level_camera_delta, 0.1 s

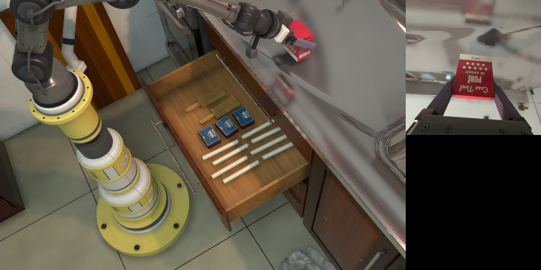R 146 866 813, 62 71 33, -47 0 88, 69. Camera 1268, -12 85 51, 99 15 0

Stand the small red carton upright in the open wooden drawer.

R497495500500500500496
